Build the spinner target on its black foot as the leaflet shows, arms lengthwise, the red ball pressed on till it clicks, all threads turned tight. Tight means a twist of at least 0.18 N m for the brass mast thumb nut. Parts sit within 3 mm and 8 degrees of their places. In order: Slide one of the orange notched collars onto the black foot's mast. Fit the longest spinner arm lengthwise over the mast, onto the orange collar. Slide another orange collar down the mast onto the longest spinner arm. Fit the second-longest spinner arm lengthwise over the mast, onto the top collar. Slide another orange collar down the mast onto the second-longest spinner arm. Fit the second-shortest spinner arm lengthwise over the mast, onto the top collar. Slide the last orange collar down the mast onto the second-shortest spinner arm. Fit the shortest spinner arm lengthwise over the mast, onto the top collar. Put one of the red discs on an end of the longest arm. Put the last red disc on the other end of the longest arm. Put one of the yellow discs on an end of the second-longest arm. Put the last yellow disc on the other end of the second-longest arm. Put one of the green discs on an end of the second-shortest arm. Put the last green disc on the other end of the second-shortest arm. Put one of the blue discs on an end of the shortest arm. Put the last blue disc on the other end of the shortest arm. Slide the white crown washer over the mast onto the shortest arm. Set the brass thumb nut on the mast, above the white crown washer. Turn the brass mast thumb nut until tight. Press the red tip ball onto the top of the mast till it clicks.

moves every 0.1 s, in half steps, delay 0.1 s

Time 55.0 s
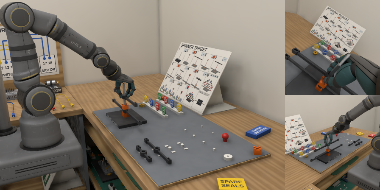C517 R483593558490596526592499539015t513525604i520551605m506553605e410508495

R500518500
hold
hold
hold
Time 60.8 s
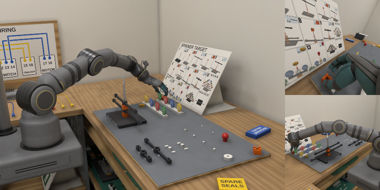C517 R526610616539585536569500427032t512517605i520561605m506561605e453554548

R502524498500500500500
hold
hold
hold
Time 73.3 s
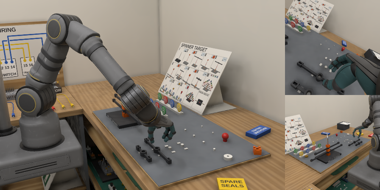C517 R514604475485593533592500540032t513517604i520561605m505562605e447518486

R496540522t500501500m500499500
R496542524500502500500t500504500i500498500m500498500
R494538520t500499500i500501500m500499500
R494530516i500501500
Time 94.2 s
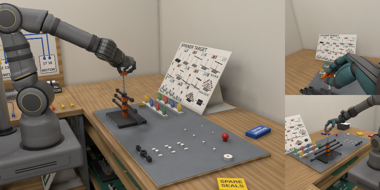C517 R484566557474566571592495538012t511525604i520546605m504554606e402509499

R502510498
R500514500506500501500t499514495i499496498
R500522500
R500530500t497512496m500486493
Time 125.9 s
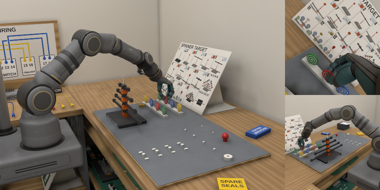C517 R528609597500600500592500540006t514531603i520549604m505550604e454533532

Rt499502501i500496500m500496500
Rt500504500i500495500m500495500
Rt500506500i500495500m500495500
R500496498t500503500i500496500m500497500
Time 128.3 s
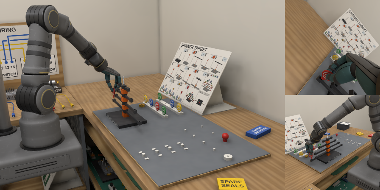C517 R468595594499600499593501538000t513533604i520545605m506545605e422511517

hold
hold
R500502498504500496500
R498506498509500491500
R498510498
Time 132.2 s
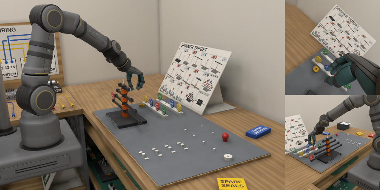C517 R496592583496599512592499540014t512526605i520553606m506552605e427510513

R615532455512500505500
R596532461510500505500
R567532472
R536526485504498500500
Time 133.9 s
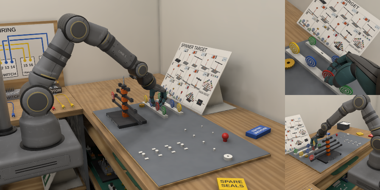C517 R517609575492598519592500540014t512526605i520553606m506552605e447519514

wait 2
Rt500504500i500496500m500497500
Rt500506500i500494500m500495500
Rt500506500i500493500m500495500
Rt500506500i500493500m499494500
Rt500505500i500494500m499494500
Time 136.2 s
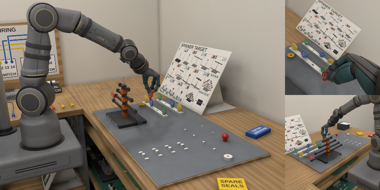C517 R509586551492598519592500540000t512534604i520545606m505546605e425508501

R463490390
R464512392
R471542407
R477562427
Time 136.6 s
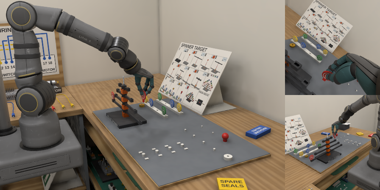C517 R502583532492598519592500539000t512534604i520545606m505546605e411507501

R486564454498500502500
R492552475
R497530490
R500514496
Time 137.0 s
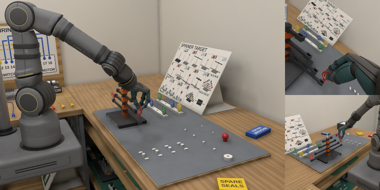C517 R499594522492598519592500539000t512534604i520545606m505546605e413507500

hold
hold
hold
hold
hold
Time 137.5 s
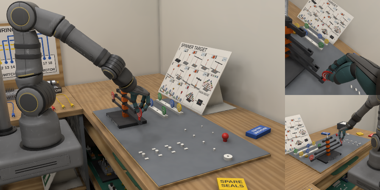C517 R499595521491598518592501539000t512534604i520545606m505546605e414507499

hold
R502500502
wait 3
R502502500500504498500
R502502502500508496500
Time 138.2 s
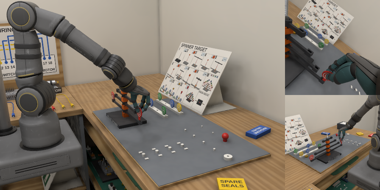C517 R499595522491598518592501539000t512534604i520545606m505546605e414507499

R502504502503512494500
R500504502503512494500
R500508500
R500510502
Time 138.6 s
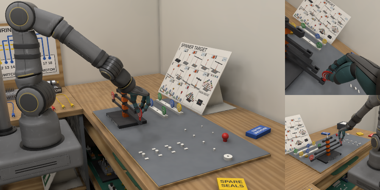C517 R499596522496598520594498533000t512534604i520545606m505546605e413507500

R502510500
R502510500t502513495i498492497
R502510498
R500510500
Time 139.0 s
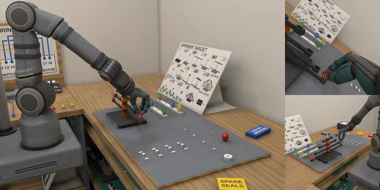C517 R499598522496598520595497532000t512534604i520545606m505546605e413507499

R500508500500502500500
R500508500
hold
hold
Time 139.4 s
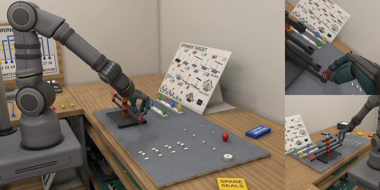C517 R499599522497598520595497531000t512534604i520544606m505546605e414507499

hold
Rt501510496i498494497m500495497
Rt500503499i499498499m500498499
Rt500499500i500501500m500501500
Rt500499500i500502500m500502500
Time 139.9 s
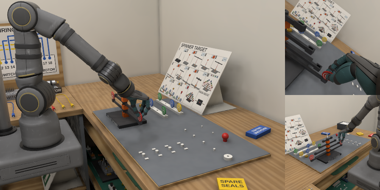C517 R499600522497598520595497531000t512533604i520545605m505546605e415507499

Rt500499500i500502500m500502500
Rt500498500i500503500m500503500
Rt501495500i500507500m500505500
Rt501495500
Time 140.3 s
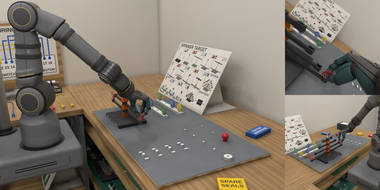C517 R499600522497598520595497531004t512531605i520547606m505549605e415507499

Ri500504500
hold
R502496498
R502480500
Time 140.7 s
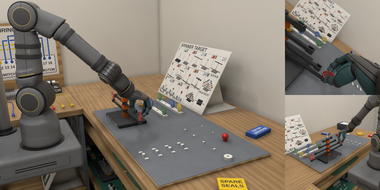C517 R499600522497598520595497531014t512526605i520553606m505553605e415507499

R502460502
R502440518498498500500
R504430539496494500500
R507434567494482499500
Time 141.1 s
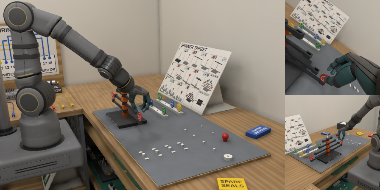C517 R499594523497598520595497532014t512526605i520553606m505553605e410507500

R509444589494472499500
R510466601492462497500
R512486606494460497500
R511506612494460497500
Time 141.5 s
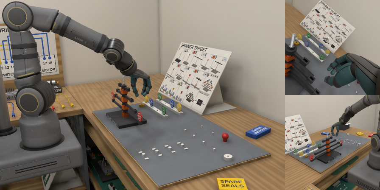C517 R500583537495599514589498546014t512526605i520553606m505553605e410508501

R512518620494466497500
R512526624494480495500
R512530624494498495500
R510532620494516495500
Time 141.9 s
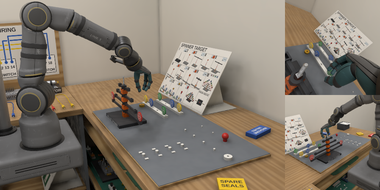C517 R502586558494599508577500564014t512526605i520553606m505553605e423508502

R509532615496528496500
R509532615496536496500
R511532618495538493500
R513534618493530493500
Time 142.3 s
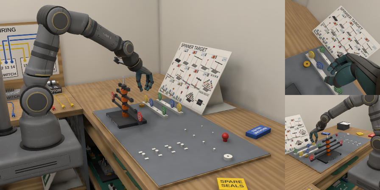C517 R504592579496600505585501553014t512526605i520553606m505553605e434512511

R511534612493520493500e537554590
R510534587
R506534557498504498500
R505524529
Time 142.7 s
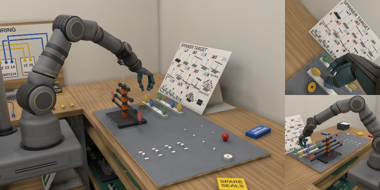C517 R506598600499600500592500540014t512526605i520553606m505553605e441521527

hold
hold
hold
hold
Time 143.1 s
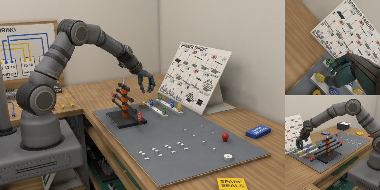C517 R506601603500600500592500540014t512526605i520553606m505553605e443524530

hold
hold
R500498496
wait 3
R496516500
R492532501
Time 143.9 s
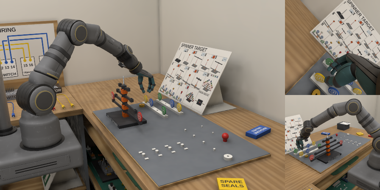C517 R506601603500600500592500540014t512526605i520553606m505553605e443523530

R492542503
R496538504500498500500
R500524502
hold
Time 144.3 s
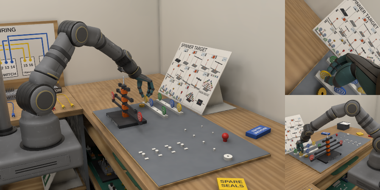C517 R505607604500600500592500540014t512526605i520553606m505553605e443525532

hold
hold
Rt500505500i500494500m500495500
hold
R500500498t500505500i500493500m500495500
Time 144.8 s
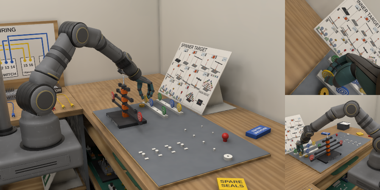C517 R505609604500600500592500540012t513527605i520552606m505552605e443526533

Rt500505500i500493500m500495500
Rt500505500m500495500
Rt500501500i499497499m500495500
Rt501505498i498496498m500498498
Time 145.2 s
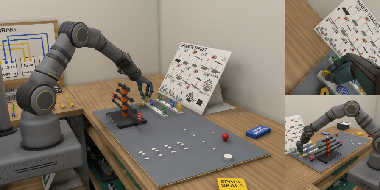C517 R505609604500600500591500540001t513532605i521545606m505546606e443526533

Rt501511495i498494497m500497497
Rt502516493i498493497m500496496
Rt502515494
R500490498
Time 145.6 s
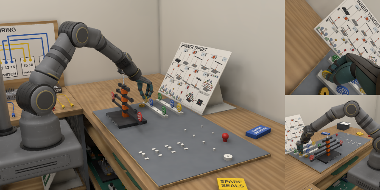C517 R505609604500600500592500540000t513533604i520544605m506546605e443526533

R500474498t501513495i498492497
R500456498
R498444496
R485438488
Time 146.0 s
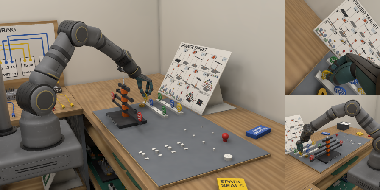C517 R505605604500600500591500540000t512533604i520544606m506546604e442524532

R466436479
R443438464498502502500
R426446455
R413454447
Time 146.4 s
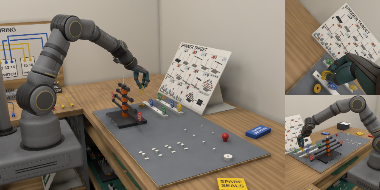C517 R499594601500600500592500540000t512533604i520544606m506546605e437518526

R407462445
R407470445
R413478447498502504500
R428490455
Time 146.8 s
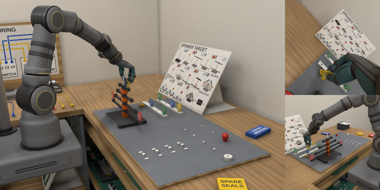C517 R483587591500600500592500540000t512533604i520544606m506546605e425510514

R451504469
R474512481
R491510493t503513495i498493497m499494497
hold
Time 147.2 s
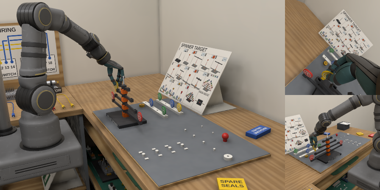C517 R472586585499600499592502539000t512533604i520544606m506546605e419508507

hold
hold
hold
R500502498504506496500
R500504498507514495500
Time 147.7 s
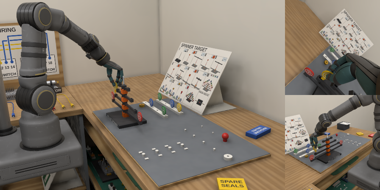C517 R472587585498600499592502539000t512533604i520544605m506546605e419508507

R498506500509518493500
R498506500507518493500
R500508500505512494500
R500508498502506498500
